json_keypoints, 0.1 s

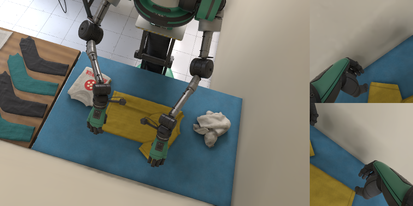R 653 -118 107, 9 1 -100, 100 1 9, 31, tips 15 24 125, 21 70 126, 4 69 125, -13 70 122, -28 72 109. L 721 165 103, 21 0 -98, -98 -1 -21, 32, tips 15 -23 124, 21 -70 125, 4 -71 125, -12 -71 121, -28 -73 109. Base. Camera 806 115 1031, -36 -2 -93, -28 96 9
{"right": {"points": [642.1, -119.6, 226.1, 627.6, -118.1, 104.4, 677.9, -117.7, 108.9], "thumb": [14.9, 24.0, 124.9], "index": [21.2, 69.7, 125.6], "middle": [4.1, 69.4, 125.4], "ring": [-12.6, 69.6, 121.6], "little": [-27.7, 71.6, 109.1]}, "left": {"points": [695.5, 164.6, 220.1, 694.9, 164.4, 97.3, 746.2, 164.9, 108.2], "thumb": [15.2, -23.1, 124.4], "index": [21.0, -70.5, 125.5], "middle": [3.6, -70.6, 125.5], "ring": [-12.5, -70.6, 121.5], "little": [-27.6, -72.7, 109.2]}, "base": [0.0, 0.0, 0.000]}

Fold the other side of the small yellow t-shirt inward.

{"right": {"points": [641.1, -119.9, 226.4, 626.7, -118.4, 104.6, 677.0, -118.0, 109.2], "thumb": [14.8, 24.1, 124.9], "index": [21.3, 69.8, 125.7], "middle": [4.0, 69.0, 125.3], "ring": [-12.8, 69.1, 121.5], "little": [-27.8, 70.9, 109.2]}, "left": {"points": [694.6, 164.4, 220.4, 694.1, 164.3, 97.6, 745.4, 164.7, 108.6], "thumb": [15.2, -23.2, 124.4], "index": [21.2, -70.8, 124.9], "ring": [-12.0, -71.2, 121.6]}}
